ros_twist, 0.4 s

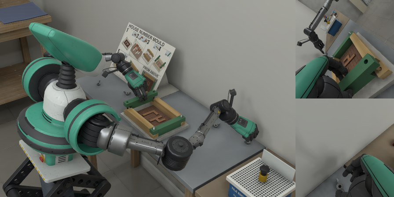R 723 -372 52, 41 15 -90, 41 -91 4, 20, tips 15 22 124, 15 71 125, 6 43 74, -10 40 66, -21 39 59. L 483 104 81, 27 -16 -95, 3 99 -16, 23, tips 15 -27 124, 25 -65 125, 6 -65 125, -10 -43 56, -22 -42 51. Base. Camera -400 -1174 1089, 49 68 -55, 81 -59 0

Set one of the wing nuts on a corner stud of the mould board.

right_twist: {linear: {x: 0.003, y: -0.005, z: -0.014}, angular: {x: 0.02, y: 0.00, z: -0.36}}
right_gripper: {position: 0.020}
right_thumb: {thumb_x: 0.000, thumb_y: 0.000, thumb_z: 0.000}
right_index: {index_x: 0.000, index_y: 0.000, index_z: 0.000}
right_middle: {middle_x: 0.000, middle_y: 0.000, middle_z: 0.000}
right_ring: {ring_x: 0.000, ring_y: 0.000, ring_z: 0.000}
right_little: {little_x: 0.000, little_y: 0.000, little_z: 0.000}
left_twist: {linear: {x: 0.001, y: 0.000, z: 0.000}, angular: {x: 0.00, y: 0.00, z: 0.00}}
left_gripper: {position: 0.008}
left_thumb: {thumb_x: 0.000, thumb_y: 0.000, thumb_z: 0.000}
left_index: {index_x: 0.000, index_y: 0.000, index_z: 0.000}
left_middle: {middle_x: 0.000, middle_y: 0.000, middle_z: 0.000}
left_ring: {ring_x: 0.000, ring_y: 0.000, ring_z: 0.000}
left_little: {little_x: 0.000, little_y: 0.000, little_z: 0.000}
cmd_vel: {linear: {x: 0.000, y: 0.000}, angular: {z: 0.000}}
